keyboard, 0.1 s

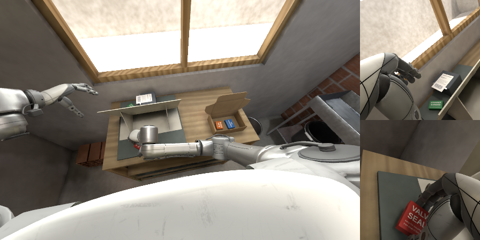R -238 685 256, 0 100 0, -90 0 44, 50, tips 13 17 134, 25 82 135, 6 83 135, -11 82 132. L -414 423 348, 24 95 19, -27 25 -93, 100, tips 9 7 134, 25 -109 136, 6 -109 135, -11 -110 132. Base. Head -11 58. Camera 1537, 0 85 53, 100 0 0

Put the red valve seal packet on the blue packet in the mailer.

R> d19 r5 w2 q1 x15 L> x1
